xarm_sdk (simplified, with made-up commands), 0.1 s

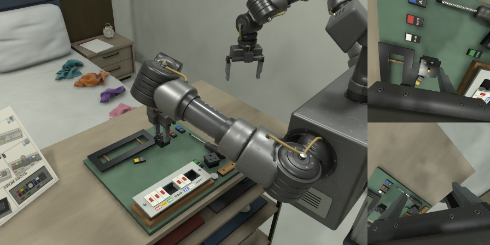R 511 -190 251, 0 0 -100, -62 -78 0, 110. L 604 157 98, 0 0 -100, -100 7 0, 43. Base. Camera -124 779 848, 57 -58 -59, -71 -70 0
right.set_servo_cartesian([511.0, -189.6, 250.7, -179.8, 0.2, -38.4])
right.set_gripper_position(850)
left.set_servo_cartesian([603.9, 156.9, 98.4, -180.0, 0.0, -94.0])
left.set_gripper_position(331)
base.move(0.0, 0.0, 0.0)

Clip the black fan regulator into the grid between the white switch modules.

right.set_servo_cartesian([510.5, -189.4, 251.0, -179.8, 0.1, -38.4])
left.set_servo_cartesian([575.8, 176.4, 144.2, -180.1, 0.0, -94.1])
left.set_gripper_position(255)
base.move(-0.1, 0.0, 0.0)
